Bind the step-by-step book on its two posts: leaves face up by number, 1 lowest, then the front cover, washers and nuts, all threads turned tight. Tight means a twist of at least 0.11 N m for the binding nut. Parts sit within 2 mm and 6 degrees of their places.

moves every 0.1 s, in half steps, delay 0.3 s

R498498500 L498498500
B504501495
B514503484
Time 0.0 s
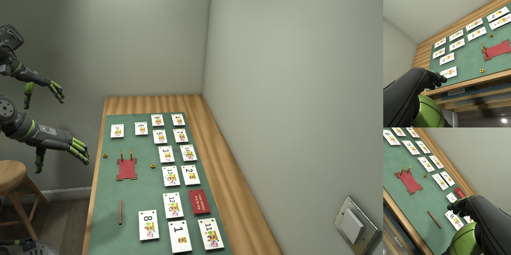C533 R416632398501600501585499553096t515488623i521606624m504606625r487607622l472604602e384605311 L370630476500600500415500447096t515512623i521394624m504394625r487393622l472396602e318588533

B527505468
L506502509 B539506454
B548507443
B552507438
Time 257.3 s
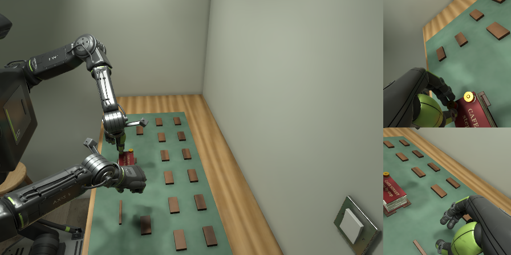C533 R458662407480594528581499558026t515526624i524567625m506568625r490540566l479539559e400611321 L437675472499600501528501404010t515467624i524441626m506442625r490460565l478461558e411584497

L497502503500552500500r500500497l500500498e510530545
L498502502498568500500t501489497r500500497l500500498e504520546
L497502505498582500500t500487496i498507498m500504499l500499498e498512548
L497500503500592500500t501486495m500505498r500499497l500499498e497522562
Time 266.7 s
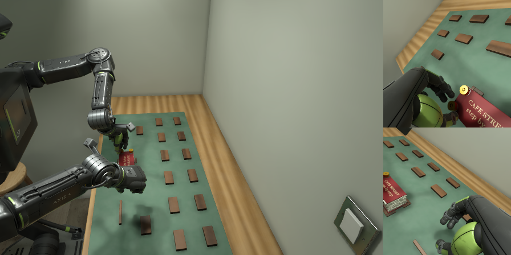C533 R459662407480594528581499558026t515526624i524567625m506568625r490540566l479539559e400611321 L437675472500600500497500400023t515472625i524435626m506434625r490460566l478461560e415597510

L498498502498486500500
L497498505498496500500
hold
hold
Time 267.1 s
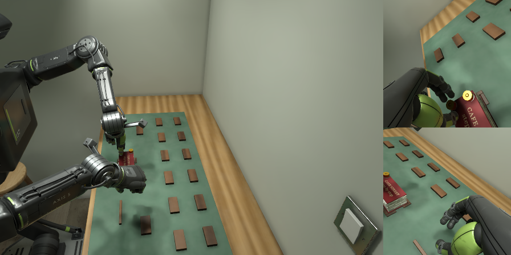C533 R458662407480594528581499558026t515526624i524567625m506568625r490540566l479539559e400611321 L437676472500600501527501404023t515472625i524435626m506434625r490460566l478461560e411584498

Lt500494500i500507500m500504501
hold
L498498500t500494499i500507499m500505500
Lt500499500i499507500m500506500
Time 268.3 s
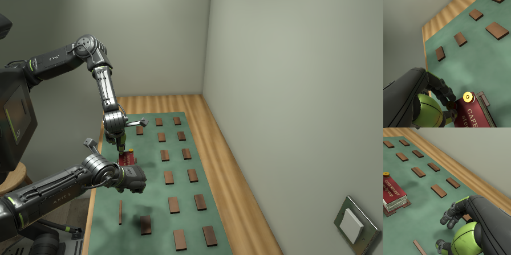C533 R458662407480594528581499558026t515526624i524567625m506568625r490540566l479539559e400611321 L437676472500600500528500404009t514467625i524443626m506442626r490460565l479461559e411584498

L497502503500544500500r500500497l500500498e508524535
L497502503500562500500t501488496i498508497m500505498r500500497l500500498e508528545
L497500503500576500500t501487496r500499497l500500498e502516545
L497502503500588500500t501485495i497509497m500506498l500499498e498516554
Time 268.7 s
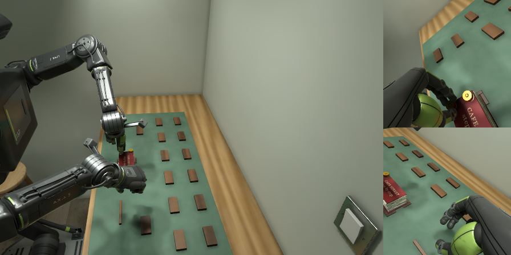C533 R458662407480594528581499558026t515526624i524567625m506568625r490540566l479539559e400611321 L437676472499600501515501401008t515467624i525444626m506443625r490460561l479461555e412586502

L496502501500594500500r500499498l500499498e497530568
L497500503500596500500e490530584
L497500503500598500500i498510496r500499499l500499499
L497502503500598500500
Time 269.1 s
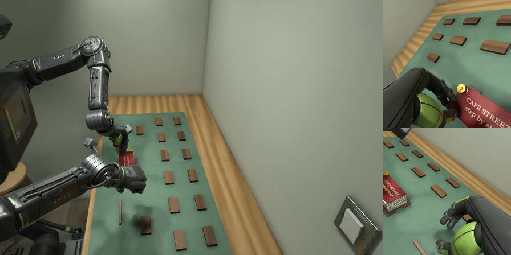C533 R458663407480594528581499558026t515526624i524567625m506568625r490540566l479539559e400611321 L437676472500600501457500410008t515466624i524444626m506443625r490459558l479460553e412591515

L497502503500598500500e462490576
L497500503498596500500i497509497r499499499l500499499
L497500503498596500500e451494574
L497502503500598500500
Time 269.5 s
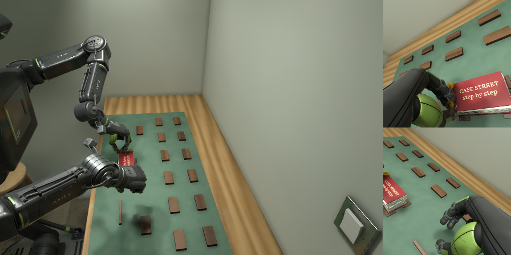C533 R458662407480594528581499558026t515526624i524567625m506568625r490540566l479539559e400611321 L437676472499600501407500463008t515466624i525444626m506443625r490458557l478459552e405591531

L497502503500594500500e459482544
L497502503498590500500
L497502503498582500500e484442481
L497500503498554498500
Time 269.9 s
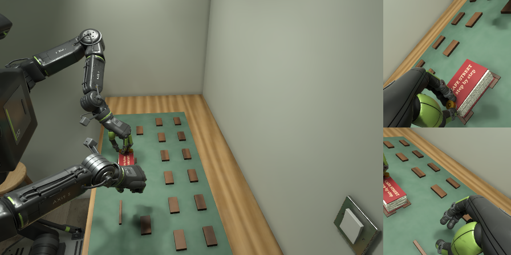C533 R458662407480594528581499558026t515526624i524567625m506568625r490540566l479539559e400611321 L437676472499600501409499541008t515466624i524444626m506443625r490458556l478458551e396589545

L498500502500528500500
L497502503500518500500e505464460
L499500504500516498500e503484479
L501500504500516500500e501510506
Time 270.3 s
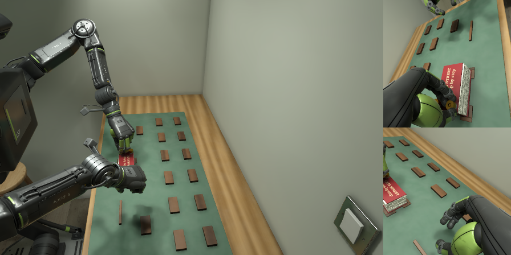C533 R459663407480594528581499558026t515526624i524567625m506568625r490540566l479539559e400611321 L437676472499600500433499574008t515466624i524444626m506443625r490458556l478458551e394577539

L500500502500518500500e501536533
L498500502500518500500
L498500502500518500500
L500500502500518500500t500490497i498507497m500503498r500499500e497560542
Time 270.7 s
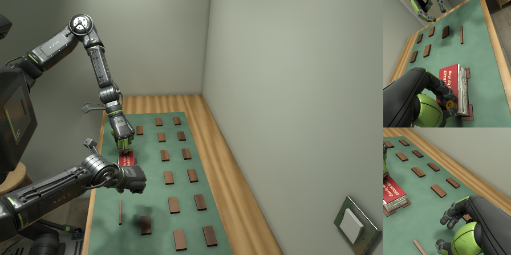C533 R458662407480594528581499558026t515526624i524567625m506568625r490540566l479539559e400611321 L437676472499600500443499582008t515466624i524444626m506443625r490458556l478458551e394578540

L498500502500518500500t500489497i498508497m500504498
L498500502500524500500t500486496i498509497e499564531
L500500502500544500500m499506498e502598534
L501500504500564500500e511610520
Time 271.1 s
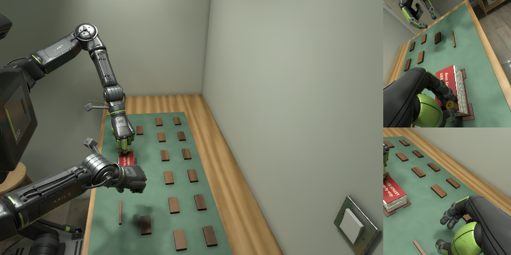C533 R458662407480594528581499558026t515526624i524567625m506568625r490540566l479539559e400611321 L437676471499600500456499590008t515467624i524444626m506443625r490457556l478458551e393590549

L501502504500578500500t500485495m500505498
L500502502500588498500i498510496
L500502500500594498500e546532449
L498502500500598500500
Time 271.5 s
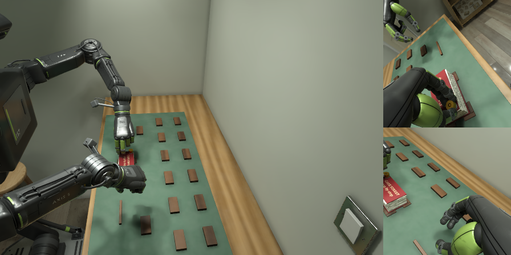C533 R458662407481594528581499558026t515526624i524567625m506568625r490540566l479539559e400611321 L437676472499600501493499600008t515466624i525444626m506443625r490457556l478458551e395610552

L498500500502598500500
L500502500502596500500e550506419
L500502500502598500500e546494414
L498502500502598500500e537488418
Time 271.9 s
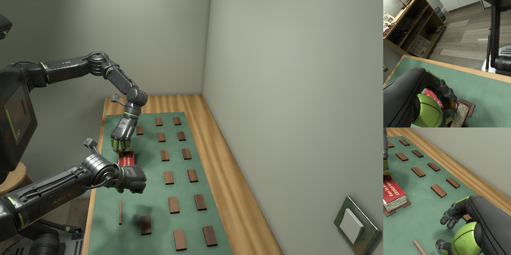C533 R458663407480594528581499558026t515526624i524567625m506568625r490540566l479539559e400612321 L437676472500600500559500580007t514466624i525445626m507443625r490457556l478458551e405616540

L498502500502596498500
L498500500502598498500e524490431
L498500498502592500500
L498502498502584500500e513490450
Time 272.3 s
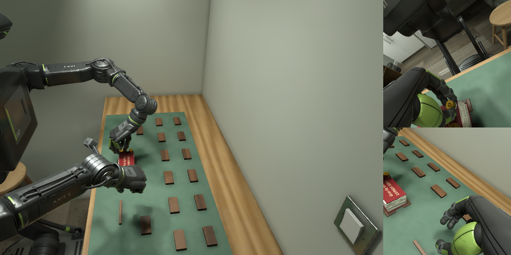C533 R458663407480594528581499558026t515526624i524567625m506568625r490540566l479539559e400612321 L437676472500600500598500520007t514466624i525445626m507443625r490457556l478458551e413615524

L498502498502572498500
L498500500502556498500
L498500498502536498500
hold
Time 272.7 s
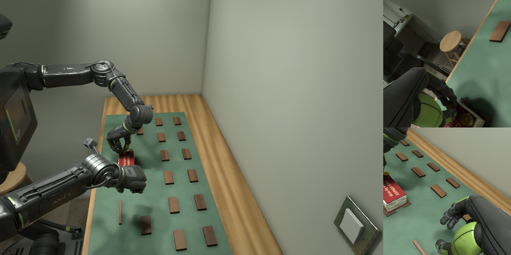C533 R459662407480594528581499558026t515526624i524567625m506568625r490540566l479539559e400611321 L437676472499600500587500451007t514466624i525445626m507443625r490457556l478458551e416612514

hold
Lt502486496i497508497
Lt501493498i498504499m500503499
Lt500501500i500499500m500499500
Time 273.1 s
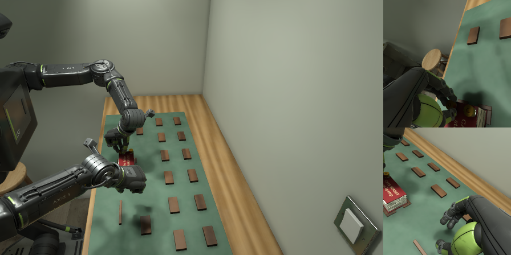C533 R458662407480594528581499558026t515526624i524567625m506568625r490540566l479539559e400611321 L437676472499600500578500438007t514466624i525445626m507443625r490457556l478458551e416612513

Lt500502500i500498500m500498500
Lt500504500i500496500m500496500
Lt500507500i501490499m500493500r500501502l501501502
Lt500504500i500491499r500503504l500501502
L498498502t500501500i498494499r500502506l501502505
Li498499500r500501504l500501503
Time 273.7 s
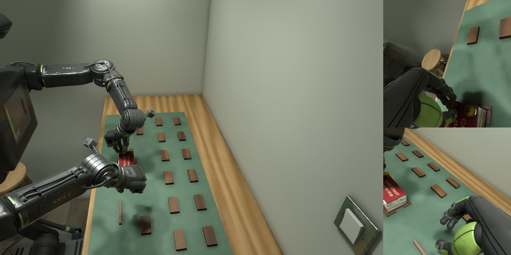C533 R458662407480594528581499558026t515526624i524567625m506568625r490540566l479539559e400611321 L437677471500600500578500438015t515470624i525440626m507439625r490457556l478458551e416612513

L499494504500488500500i499502500l501501505
L497488505500468500500r500500502l501501504e499498506
L497488503500446500500r500500502e497496513
L497492503500428500500r500500502e495504524
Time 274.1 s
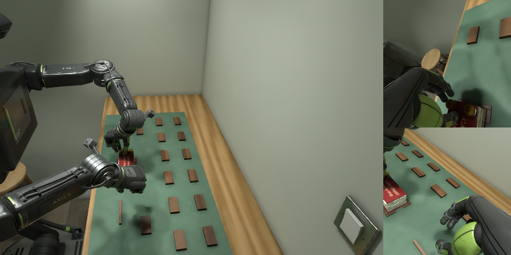C533 R458662407480594528581499558026t515526624i524567625m506568625r490540566l479539559e400611321 L437676471500600500579500439023t515472624i524433625m507434625r490459562l478460555e416612513

L497496503500412500500r500500502l500500501e492514539
L498498502500398500500r500500502
L498500502500394500500e478508566
Re502504502 L498500502500392500500
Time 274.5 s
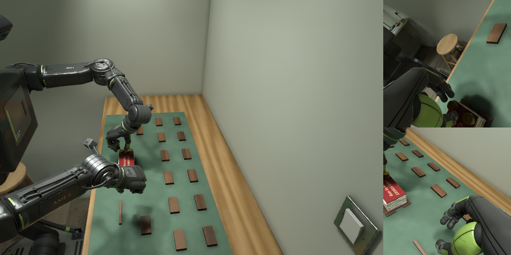C533 R458662407480594528581499558026t515526624i524567625m506568625r490540566l479539559e400612321 L437675472500600501598500480022t515472624i524435625m507434625r490460564l479461559e415612519

L496498501500390498500e457494585
L496498501498392498500
L496496501498392498500e446484580
L497498503500390500500
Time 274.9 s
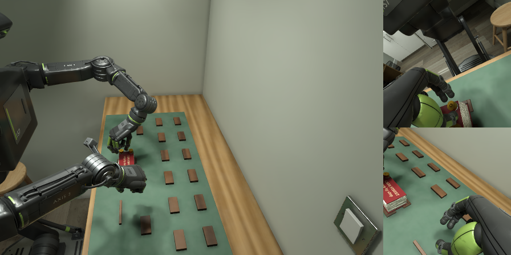C533 R459663407480594528581500558026t515526624i524567625m506568625r490540566l479539559e400612321 L437675472499600502582500557022t515472624i524435625m507434625r490460566l479461560e408613536

L498498502500400500500e452464552
L498498500500408498500
L498498498500418498500e473422508
L496498499498436498500
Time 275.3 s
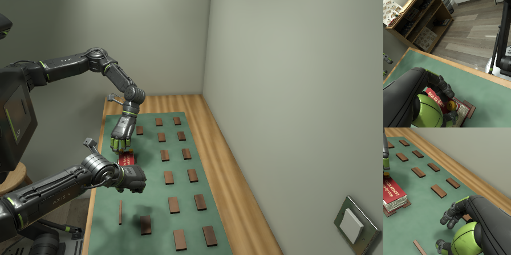C533 R458662407481594528581499558026t515526624i524567625m506568625r490540566l479539559e400612321 L437675472498600502514499599022t515472624i524435625m507434625r490460566l479461560e396607551

L498496498498454498500
L498496500500462500500
L497498503500462500500e502438465
L496500501500462500500e502466479
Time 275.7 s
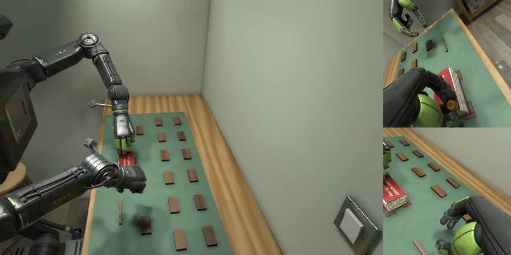C533 R458662407480594528581499558026t515526624i524567625m506568625r490540566l479539559e400612321 L437675472499600501460499591022t515472624i524435625m507434625r490460566l479461560e392592550

L496500499500460502500e502516508
L496500501500446502500e502566534
L501498504500432498500e508580529
L503496503500424498500
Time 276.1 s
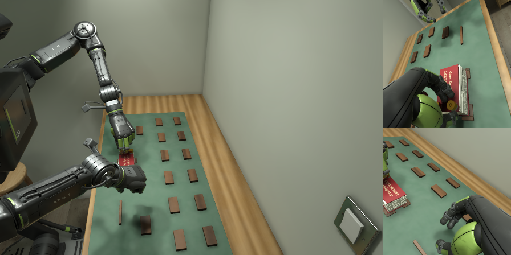C533 R458663407480594528581499558026t515526624i524567625m506568625r490540566l479539559e400612321 L437675472499600501436499576022t515472624i524435625m507434625r490460566l479461560e392586547

L502496500500418498500
L500500498500420498500
L498502498500434500500e539510454
L498504500502452500500
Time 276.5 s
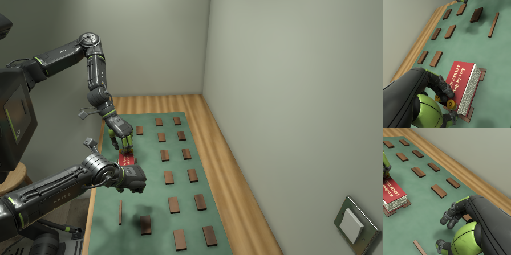C533 R458662407480594528581499558026t515526624i524567625m506568625r490540566l479539559e400612321 L437675472499600500406499534022t515472624i524435625m507434625r490460566l479461560e397598548

L498502502502476500500
L497500505500492500500
hold
hold
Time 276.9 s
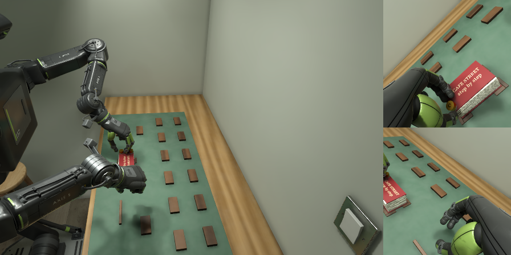C533 R458662407480594528581499558026t515526624i524567625m506568625r490540566l479539559e400612321 L437676471500600500400500491022t515472624i524435625m507435625r490460566l479461560e403600540

Lt500495500i500505500m500505500
hold
Lt500495500i500505500m500505500
Lt500496500i500505500m500505500
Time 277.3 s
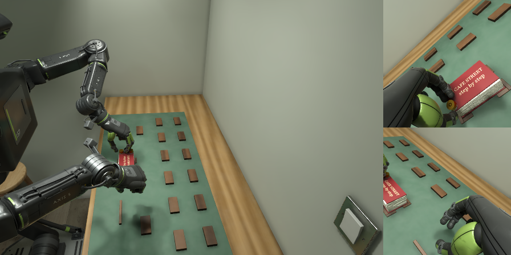C533 R458662407480594528581499558026t515526624i524567625m506568625r490540566l479539559e400612321 L437676472500600500401500489022t515472624i524435625m507435625r490460566l479461560e403600541

Lt500501500i500505500m500505500
Lt500498500i499501500m500501500
Lt501492498i499502499m499502499r500500499l500500499
Lt502486496i498504498m499504497r500500497l501500497
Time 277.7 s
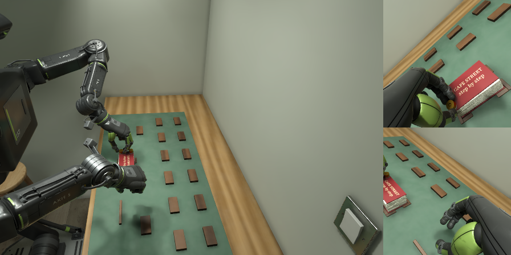C533 R458662407480594528581499558026t515526624i524567625m506568625r490540566l479539559e400612321 L437676472500600500401500489011t515467625i524441626m507441626r490460566l479461560e403600541

L496500501500506500500t502485495i499506498m499506497
L498502500500520500500i499507497m500506497r500500497
L498502502500538500500t501486495i499508497m500507497r500500497l501500497e479496527
L498502502500556500500
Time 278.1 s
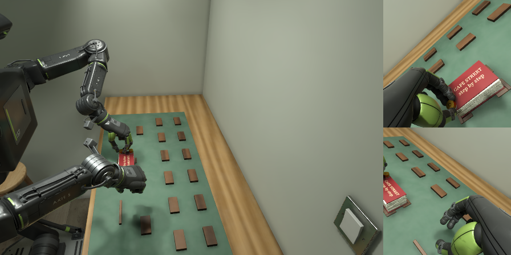C533 R458662407480594528581499558026t515526624i524567625m506568625r490540566l479539559e400612321 L437676472500600500400500491009t515465624i524441626m506442625r490460563l479461557e403600541

L498502500500570500500r500500497
L496502501500580502500i498507498m500506498r500499497l500500498e463482537
L496502501498580502500e471466519
L496502501498566500500e485456497
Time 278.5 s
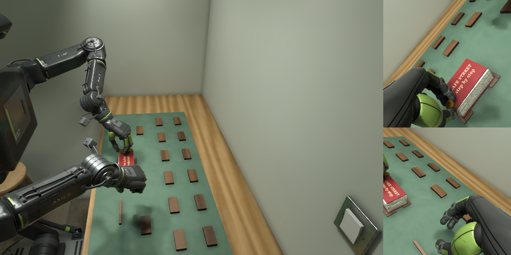C533 R458662407480594528581499558026t515526624i524567625m506568625r490540566l479539559e400612321 L437676472499600501405499530008t515465624i524442625m506442625r490460560l479461555e397599548

L496502501498548500500t500487496r500499498l500499498
L496502501498540500500
L496502501500540500500
L498502500500542500500r499499499l500499499e503518505
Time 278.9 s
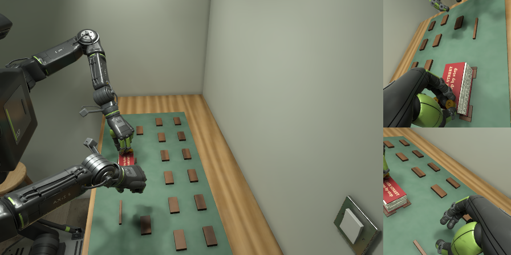C533 R458662407480594528581499558026t515526624i524567625m506568625r490540566l479539559e400612321 L437677472499600501433499575008t515465624i524442625m506442625r490459557l479460552e392591549

L498502500500544500500
L496502501500544502500
L496502501500548502500
L496502501500562502500
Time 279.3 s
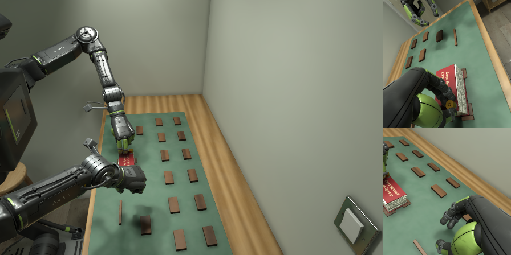C533 R458662407480594528581499558026t515526624i524567625m506568625r490540566l479539559e400612321 L437676472500600501457499590008t515466624i524442625m506443625r490458556l478459551e392593550

L496502501500580502500e528564486
L494502501498588502500
L494502501498590502500e541538456
L496502501500592502500
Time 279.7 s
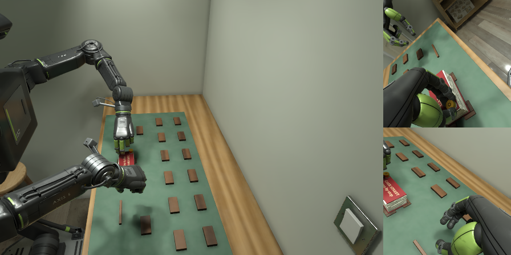C533 R458662407481594528581499558026t515526624i524567625m506568625r490540566l479539559e400612321 L437676472500600501502499600008t515465624i524442625m506442625r490458556l478459551e396607551

L496502501500592502500e548516432
L494502501500590502500
L494502501500592502500
L494502501500592502500t499486496r500499500l500499500e536504424
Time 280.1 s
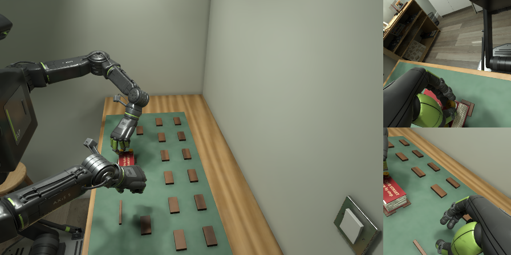C533 R458662407480594528581499558026t515526624i524567625m506568625r490540566l479539559e400612321 L437676472500600501564500577008t515465624i524442625m506442625r490458556l478459551e405613540

L494502501500592500500
L496502501502590500500
L496502501502590502500e519496438
L497502503502584502500
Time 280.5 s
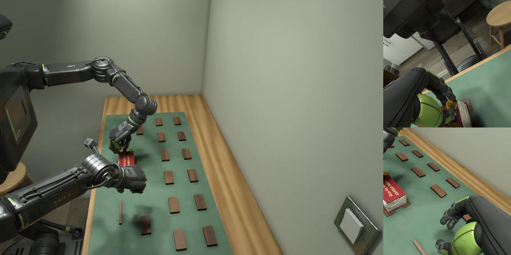C533 R459662407480594528581499558026t515526624i524567625m506568625r490540566l479539559e400612321 L437676472500600500598500518008t514466624i524442625m506442625r490457556l478458551e413614525

L497502503502578500500e510490461
L496500501502562500500
L496500501502546500500
L497500503500530500500
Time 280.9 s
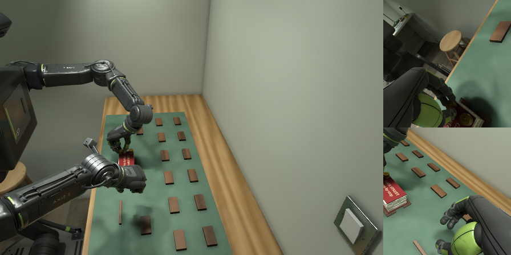C533 R458663407480594528581500558026t515526624i524567625m506568625r490540566l479539559e400611321 L437676472500600500590500456008t514466624i524443625m506442625r490457556l478458551e416612515

hold
hold
R491502516503494493500t500496500i500504500m500503500 Lt501487496i499505498m500505498
R484508536505486485500 L496500501502496500500t500495498i500502499m500502499
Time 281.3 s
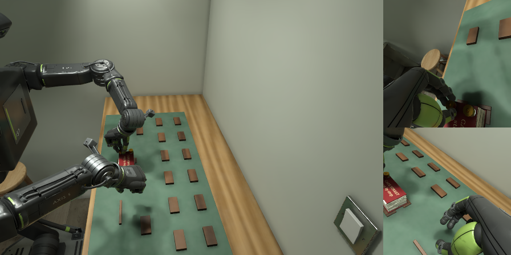C533 R458662407480594528581499558026t515526624i524567625m506568625r490540566l479539559e400611321 L437676472500600500577500437008t514466625i524443625m506442625r490457556l478458551e416611513

R474516557507480476500t500497500 L496496501502480500500t500501500i500499500m500499500e500498498
R469520571510474469500 L497490503500460500500t500503500i500497500m500497500
R464524580511468467500 L497490503500440500500t500504500i500495500m500495500
R463524584511466465500e536512525 L496494501500424500500t501505500i500493500m500493500r500502503l501502502e494508528
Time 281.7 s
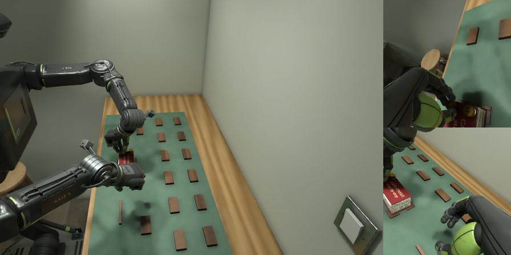C533 R456665414488595530575489565033t515523624i524571625m506570625r490540566l479539559e401613322 L437676472500600501581500442010t514467624i524442625m506442625r490457556l478458551e416611513

R460528587512466462500 L496498501500410500500i500495500m500495500r500503504l500501503
R461526584512468462500 L498498502500402500500t501501500r500502507l501502505e482508557
R465526571510472469500 L498498502498398500500
R473524555509478475500 L496498501498398500500r500500504l500500502e469500574
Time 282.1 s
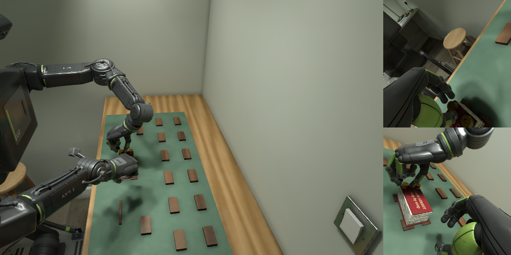C533 R450671432505593536550466580033t515523624i524571625m506571625r490540566l479539559e409617327 L437675472500600501600500493022t514472625i524435625m506435625r490459559l478459553e414613520

R486522530505488487500 L496498501500398500500l500500502
R494524510 L498496500500398498500r500500502
R500520500 L496498501500400498500r500500502e449484575
R500514500 L496498501500398498500l500500502
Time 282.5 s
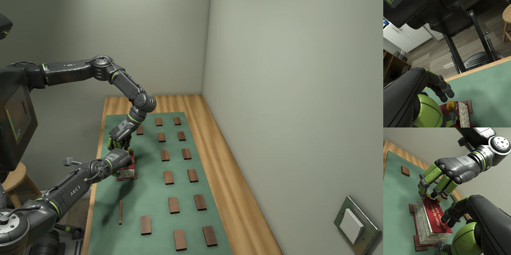C533 R445677444515589543530455584033t515523624i524571625m506571625r490540566l479539559e413627332 L437675472499600501575500566022t515472624i524434625m506434625r490460564l478460557e408613536

R498508500 L498498500500402498500e449466556
L498496502498406498500l501500501
R500506500498500500500 L498498500498424500500l501501501e471446519
L498498498498444500500
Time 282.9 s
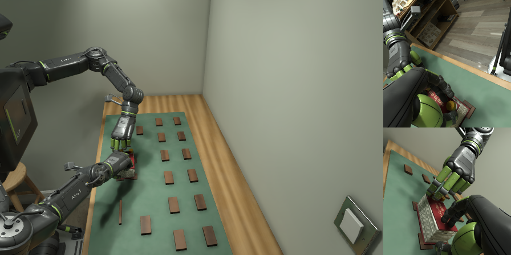C533 R445679445516589543529454584034t515523624i524571625m506571625r490540566l479539559e413630332 L437676472499600501509499600022t515472624i524434625m506434625r490460566l478460559e397608550

Rm500500501 L500498498500454500500e494430483
L498498500500456500500
R498506498m500500502 L498498500500456500500
L496498501500460500500e502442465
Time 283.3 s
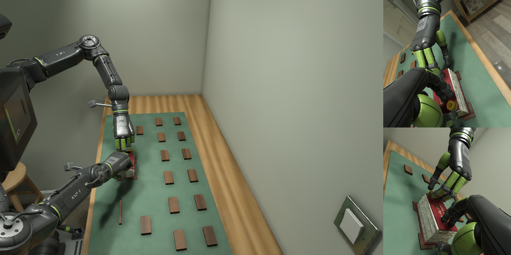C533 R445679445516589544529454584034t515523624i524571625m506571624r490540566l479539559e413630333 L437676472499600500461499592022t515472624i524434625m506434625r490460566l479461560e393595551

Rm501500502 L496500501500464500500e501492494
L498500500500466500500e500534520
L500500502500464500500e501554531
L501500504500460500500
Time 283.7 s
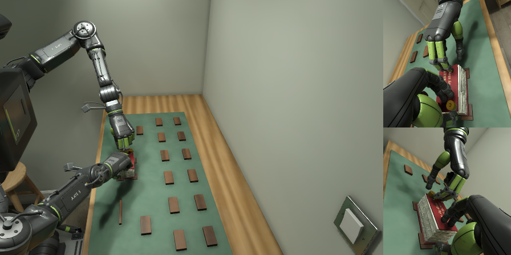C533 R445679444516588544529453584034t515523624i524571625m506572626r490540566l479539559e413630332 L436676472499600501436499577022t515472624i524434625m506434625r490460566l479461560e393584545

L498504502500458500500
Rm500500501 L498502500500466498500
L500500500500482498500
hold
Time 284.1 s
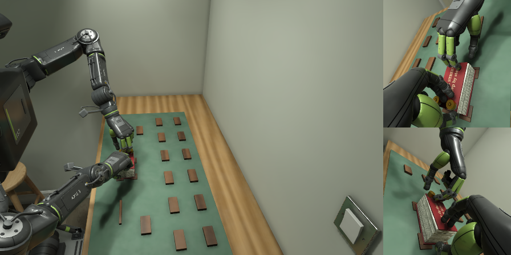C533 R445679444516588544529453584034t515523624i524571625m507571625r490540566l479539559e413629332 L437676472499600501416499555022t515472624i524434625m506434625r490460566l479461560e393594550

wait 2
Lt500495500i500504500m500504500
Rm499500500
Lt500495500i500504500m500504500
Lt500495500i500504500m500505500
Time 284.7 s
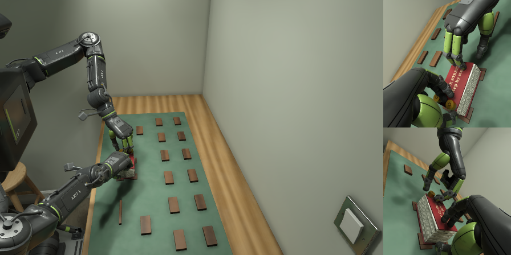C533 R445679444516588544529453584034t515523624i524571625m507571626r490540566l479539559e413630332 L437677472500600500412499548022t515472625i524435625m506434625r490460566l479461560e394595550

Lt501500500i500504500
Lt500498499i499500500m500499500
Lt501486495i499505498m500504497r500500498l500500498
Rm501499501 Lt503475490i498510496m499509495r500500497
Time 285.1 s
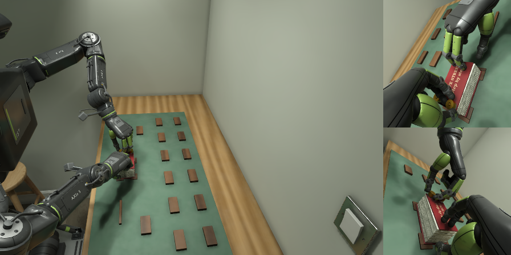C533 R445679444516589544529454584034t515523624i524571625m506571625r490540566l479539559e413630332 L437677472500600500412499548012t515467625i524439625m506440625r490460566l479461560e394595550

Lt504469486i498514494m499513493l501500497
L500498500i497514494r500500497l501499497
Lr500500497
Li497513495m500512495r500500497l501500498
Lr500500497l500500498
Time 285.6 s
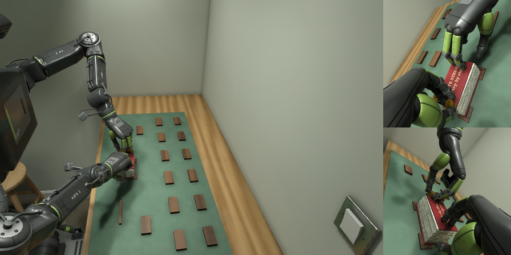C533 R445679444516589544529454584034t515523624i524571625m506571625r490540566l479539559e413630333 L437677472499600501412499548007t514463623i524441624m505442624r490460563l479461557e394595550

Rm500499501 Ll500500498
L500498500500506500500r500499497l500500498
L500498500500520500500
L500500500500534500500t504473488m500511495r500499498l500499498
